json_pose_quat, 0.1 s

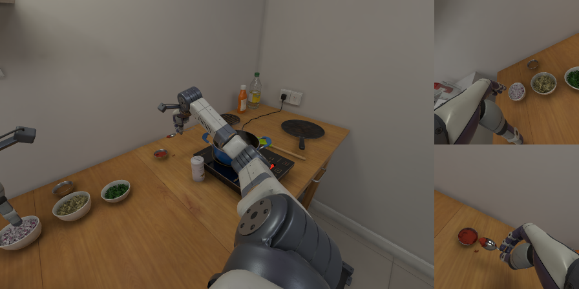R 576 -646 946, 7 -3 -100, 83 -55 8, 2, tips 15 39 125, 24 55 125, 6 55 125, -11 43 57, -22 41 52. L 620 -83 1012, 0 0 -100, -100 0 0, 96, tips 15 12 123, 21 -106 124, 4 -106 125, -13 -107 122, -28 -104 102. Base. Head -63 33. Camera 91 -79 1342, 38 -75 -55, -89 -46 0
{"right": {"position": [0.576, -0.646, 0.946], "rotation": [0.030, 0.880, 0.474, 0.025], "gripper": 0.002, "thumb": [0.015, 0.039, 0.125], "index": [0.024, 0.055, 0.125], "middle": [0.006, 0.055, 0.125], "ring": [-0.011, 0.043, 0.057], "little": [-0.022, 0.041, 0.052]}, "left": {"position": [0.620, -0.083, 1.012], "rotation": [0.001, 0.707, -0.707, 0.000], "gripper": 0.096, "thumb": [0.015, 0.012, 0.123], "index": [0.021, -0.106, 0.124], "middle": [0.004, -0.106, 0.125], "ring": [-0.013, -0.107, 0.122], "little": [-0.028, -0.104, 0.102]}, "base": [0.000, 0.000, 0.000], "head": [-1.098, 0.577]}

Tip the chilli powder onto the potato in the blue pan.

{"right": {"position": [0.529, -0.662, 0.969], "rotation": [0.037, 0.879, 0.475, 0.007], "gripper": 0.000, "thumb": [0.015, 0.048, 0.122], "index": [0.023, 0.052, 0.124], "middle": [0.005, 0.050, 0.123], "little": [-0.021, 0.041, 0.052]}, "left": {"position": [0.619, -0.083, 1.012]}}
